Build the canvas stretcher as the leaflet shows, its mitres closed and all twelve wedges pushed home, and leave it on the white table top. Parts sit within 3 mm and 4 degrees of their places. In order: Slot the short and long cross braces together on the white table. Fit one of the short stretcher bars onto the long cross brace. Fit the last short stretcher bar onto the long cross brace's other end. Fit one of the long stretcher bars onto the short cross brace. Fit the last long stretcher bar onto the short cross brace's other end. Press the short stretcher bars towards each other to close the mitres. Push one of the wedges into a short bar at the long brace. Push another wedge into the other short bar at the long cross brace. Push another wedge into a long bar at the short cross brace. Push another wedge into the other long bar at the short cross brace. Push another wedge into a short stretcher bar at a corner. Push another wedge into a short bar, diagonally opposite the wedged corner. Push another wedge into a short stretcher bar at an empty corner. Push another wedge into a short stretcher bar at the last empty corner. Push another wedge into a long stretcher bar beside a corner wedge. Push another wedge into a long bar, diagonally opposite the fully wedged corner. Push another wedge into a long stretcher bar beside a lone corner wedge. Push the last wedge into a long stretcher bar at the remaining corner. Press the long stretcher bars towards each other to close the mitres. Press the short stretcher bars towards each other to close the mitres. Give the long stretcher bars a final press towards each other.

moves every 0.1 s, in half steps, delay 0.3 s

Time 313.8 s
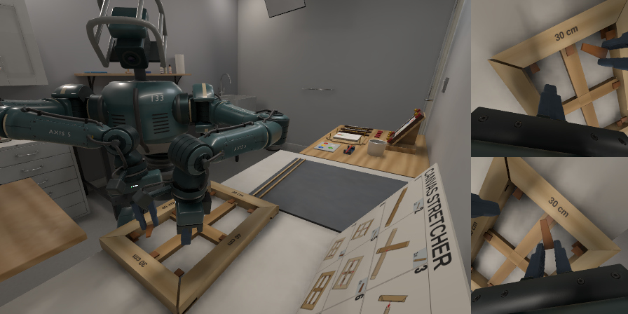C521 R446589357517598493406514469017e364519356 L471587344485598510472486595000e525536399

B512490508
B506495504
hold
hold
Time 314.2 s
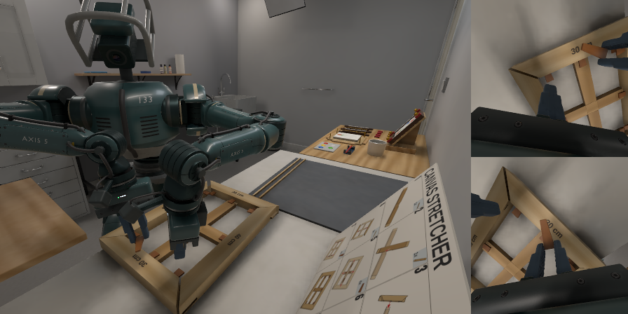C521 R445589350517598493407514465017e363519346 L471587337485598510468486594000e522536394

hold
hold
R502500499500498500500 L502500499
R511502500499490503500 L507502497503492501500
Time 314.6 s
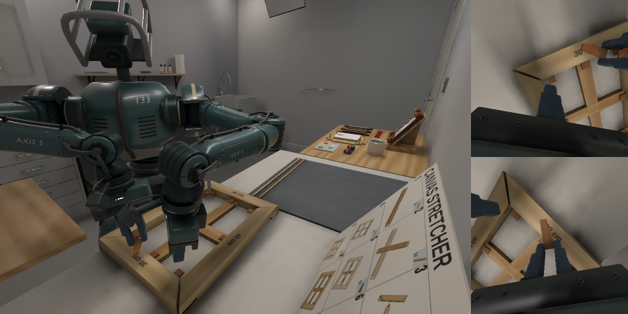C521 R445589349517598493407513465017e363519345 L471587337485598510468486594000e522536393

R523506500498480505500 L517504494507482502500
R542510497495464508500 L532508488512468504500
R557514498492448512500 L544508481515458505500
R563518497490442514500 L552510478519450505500
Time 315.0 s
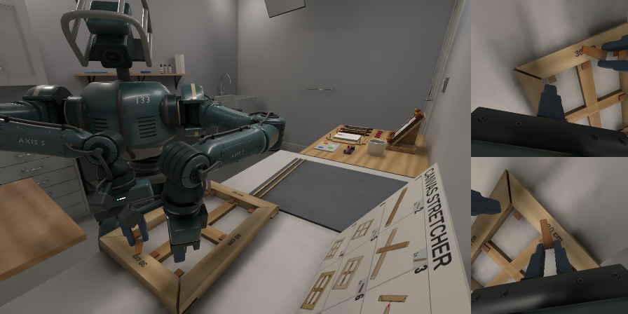C521 R447590349516599494410512459017e366520345 L472588336484598511463483591000e522536394

R561524498492444514500 L552512478521448505500
R546534497495456510500 L544522481520456503500
R529540497498470505500 L537530484517466500500
R515536499 L522540491511478500500
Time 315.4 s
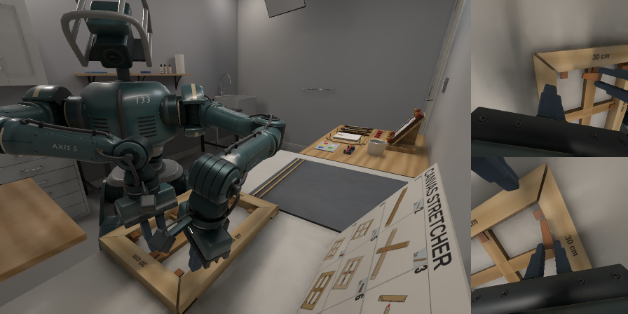C521 R460593349509599494431501428017e381523348 L482590332475595517436471571000e522538394

R504526499498496501500e508506503 L511544496
R500512500 L504538499500496500500
R500502500500500500500 L502524499
L498512501
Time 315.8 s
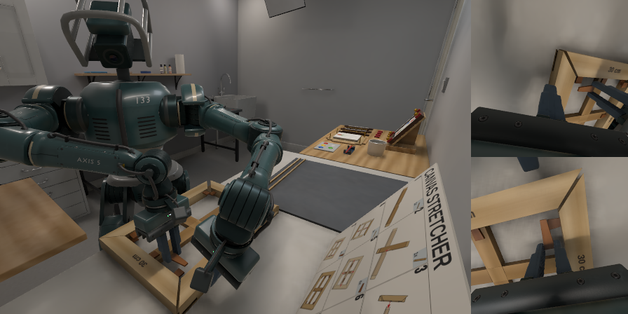C521 R463601348507600493442498419017e387528350 L487599330471593520425464556000e520542392

hold
hold
hold
R500502494503498503500 L500502500
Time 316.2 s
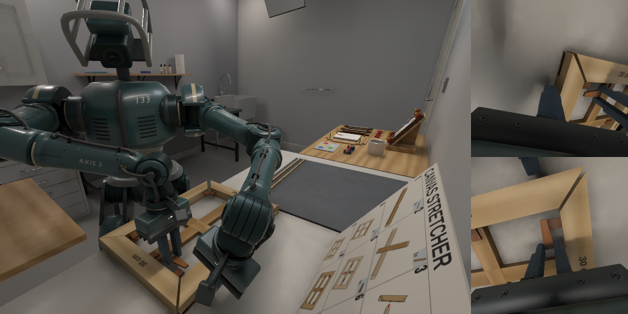C521 R463601348507600494442499419017e387528350 L487601330471593520425465556000e519543392

R502502489505498509500 L498506501
R503504486506496510500 L496508501502498499500
R502504489506496510500 L494508502
R501502491505498507500
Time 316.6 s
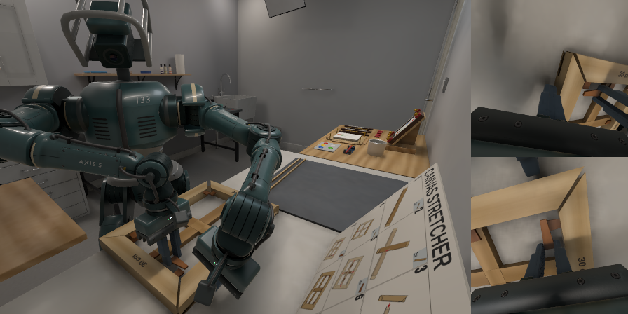C521 R463601347504600496442499418017e388528351 L487601330471594520425465556000e519544392

R502500495503500503500 L498504501
R503500497
R505500496 L498500501
hold
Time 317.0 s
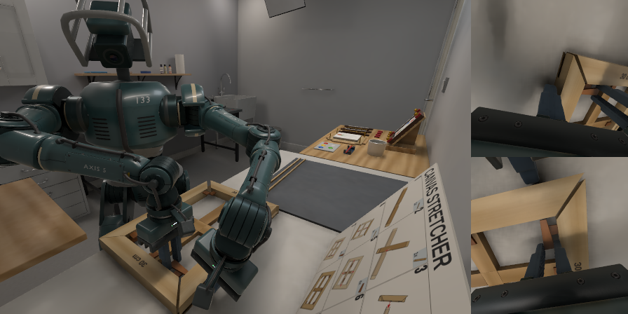C521 R464601345499600499444499417017e392530352 L487602330471593520424464555000e519544392

R504502499
hold
R504504499 L500500500
R504502499 L498500501
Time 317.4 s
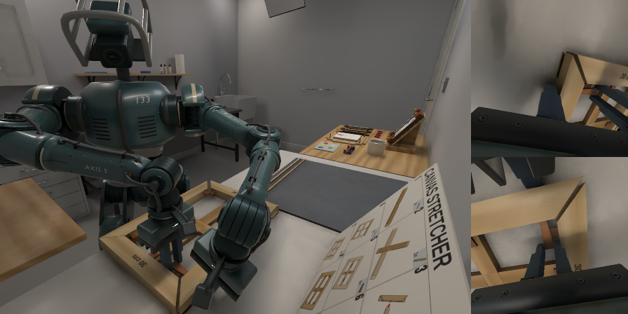C521 R465602345499600499444499417017e392530353 L486602330471593520424464555000e519544392

R505500496 L495500504
R505498496 L495500504
R505498496 L493500505501500502500
R503498497499500498500 Le502492499
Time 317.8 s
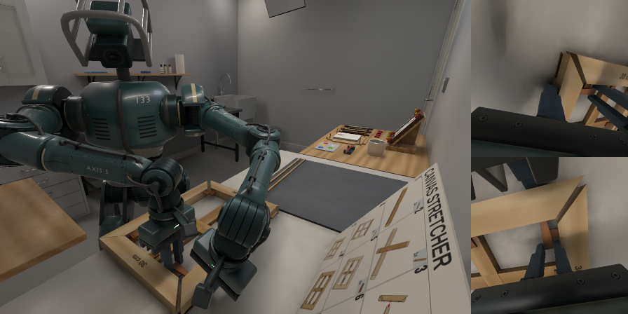C521 R465602344499600499444499417017e393531353 L486602331471594520424465555000e519544392

R503500497
hold
hold
R503498497497500499510
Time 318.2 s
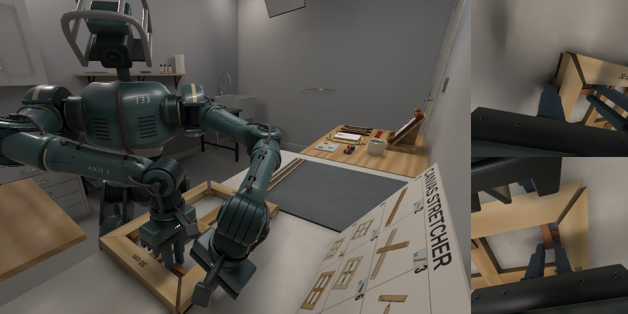C521 R466602344499600500444499417017e393531353 L486602331471594520424465554000e520543393

R503498497497500499504
R494500502500500500500 L496500501
R478502515503502501500 L504502499500500500500
R473502519503504501500
R483502513 L504500499
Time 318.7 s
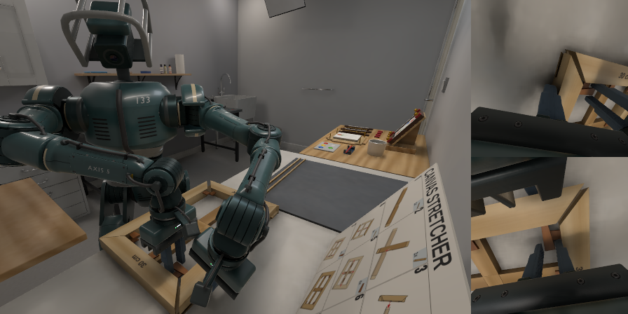C521 R466601344499600499444498417023e393531353 L485602331470593520424464555000e520543392

R493502505
hold
hold
R500500500500500500478
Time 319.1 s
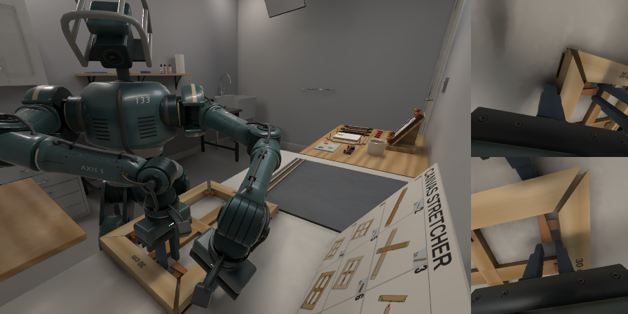C521 R462602347499600500443499418021e390530351 L486603331471593520424464555000e520543392

hold
hold
hold
hold
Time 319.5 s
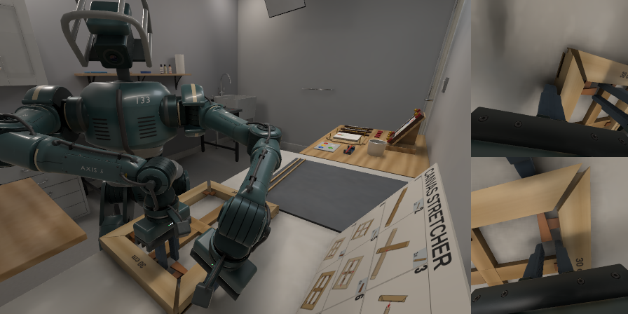C521 R462602347498600500443499418012e389530351 L486602331470593520424464555000e520543392

R505500496 L498500501
R510498492499500498500 L496500501
R514498491 L494500502
R514498491 L494500502501500502500
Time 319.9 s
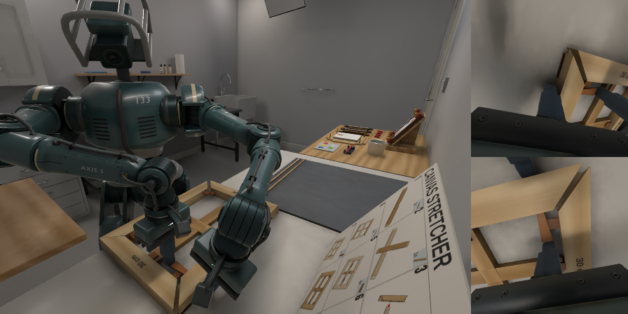C521 R462602347498600500443499418000e390530351 L486602331471593520424464555000e520543392

R517498487497500499500
R518498487
R518498485
R520500484499500496500
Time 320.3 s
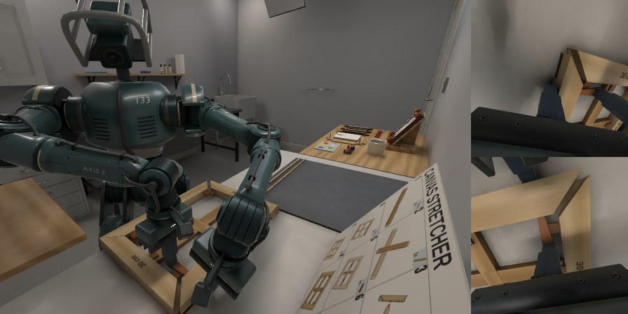C521 R464602345498600500443499418000e392531353 L486602331471593520424464554000e520543393

R520500484
R518500485 L490500506
R517498487 L488500507503502503500
R513498489496500495500 L486500508504502505500
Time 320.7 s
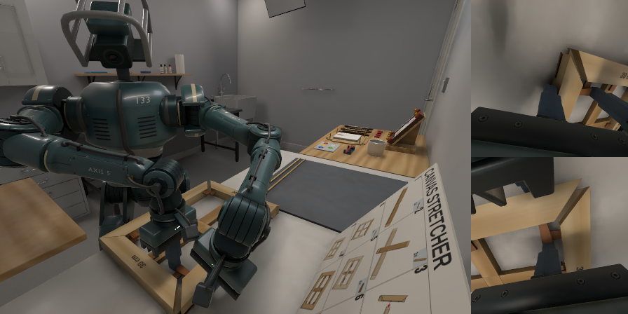C521 R467602343499600500443499418000e395532354 L486602331471594520424465554000e520543393

L486500508
R508498493
hold
hold
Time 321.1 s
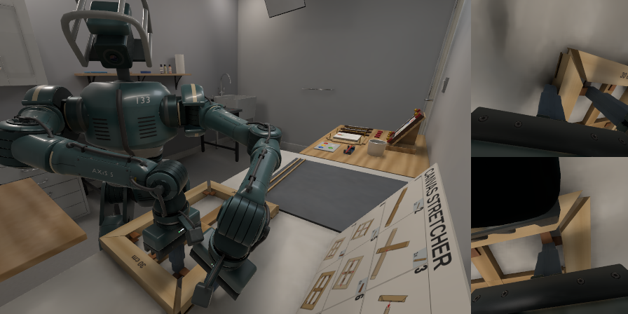C521 R468602342499600500443499418000e396532355 L486602331471593520424464554000e520543392

R504498494499500496500 L487500505
R501498497499500498500 L489500504501502502500
R496498501 L491500504501500502500
R493492503500500500500e492486495 L494500502
R491478504 L499500498500498500500
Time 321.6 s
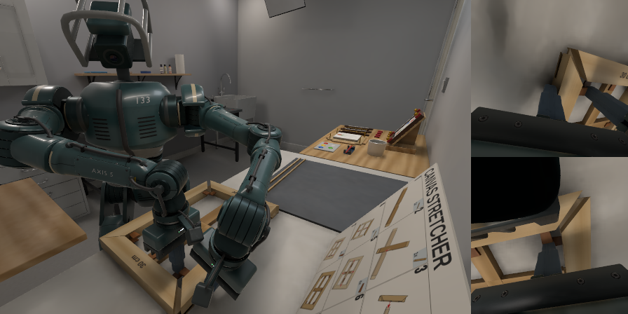C521 R468602342499600500443500418000e396532355 L486602331471593520424464554000e520543392

R492464507500500500540 L505496496
R492458514500498500540 L510484494500500500500
R489460517500498500540 L512472493
R486470525500498500540 L511458496498504501500
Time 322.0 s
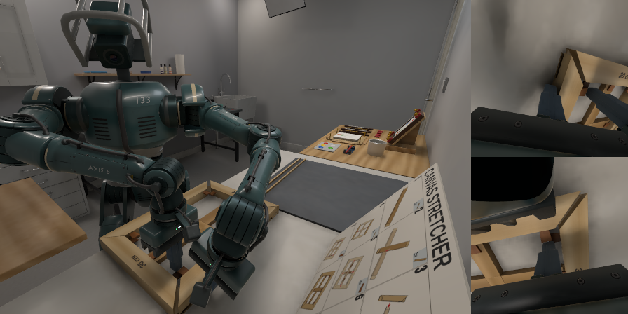C521 R466598343499600500443500418000e394529354 L486602331471594520424465554000e520543392

R482478532500496500537 L511450500496508500540
R478484538 L518456508491518499540
R475486546500494500500e477478491 L525468514487530499540
R467492560500492500500e473476491 L532478518485538499540
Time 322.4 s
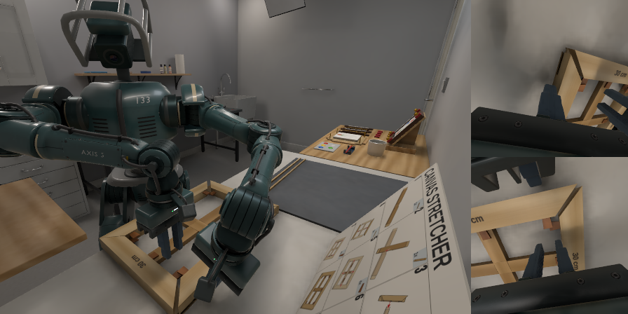C521 R464591348499600500445499417035e390525352 L488594330471594519425466557002e520540393

R458496576501492502500 L536484521482544498534
R452502587501492502500 L540492525481550496500
R454504586500490500500 L542496527480554497500
R462506568500492500500 L545500528481556496500
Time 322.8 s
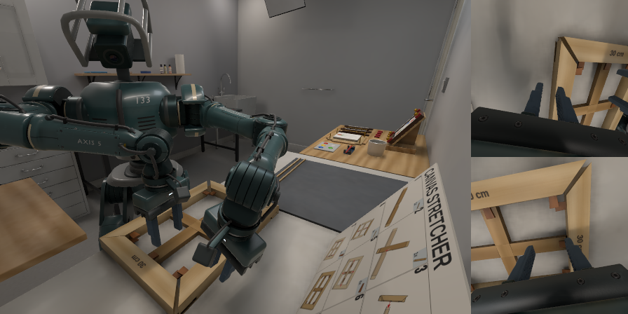C521 R458589358499600499448499415054e384520350 L493589333476596516439472574034e526537398

R474506544503494501500 L546502530481558495500e531490542
R489504521 L545502528483558494500
R497502508 L542502525485556493500
R501502502500500500500 L533502519491542493500
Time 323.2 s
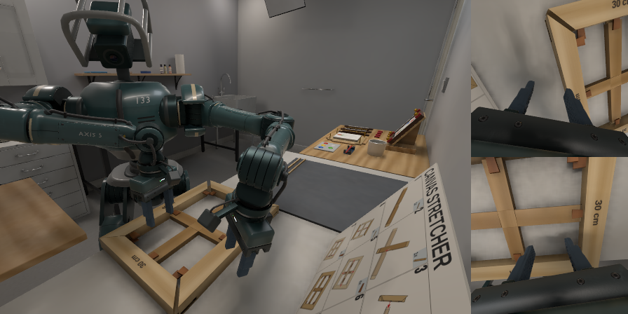C521 R449590374499600499453499412054e381519349 L503589339485599509477488596054e532536406

L522500513494528496500
L511500506497514499500
hold
hold
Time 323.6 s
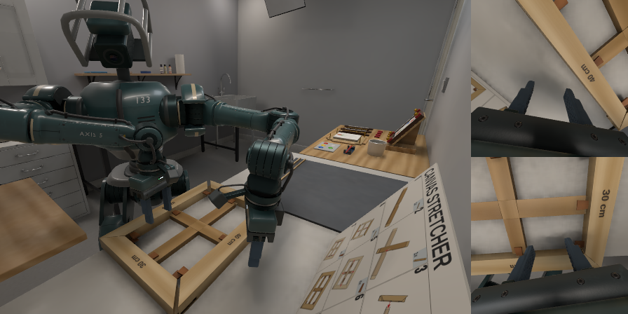C521 R449591375499600500454499411054e381519349 L510589343492600505505496600054e536535413

hold
B496502496
B485507485
B470514471
B458519459
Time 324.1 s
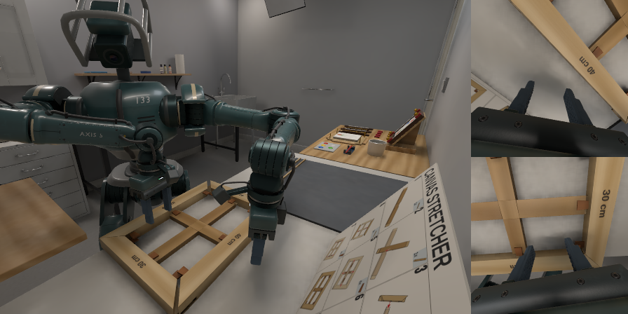C521 R449591375499600500454499411054e381519349 L510589344492600504510497599054e536535413

B454522454
B457520457
B467515468
R499500498 B483508483
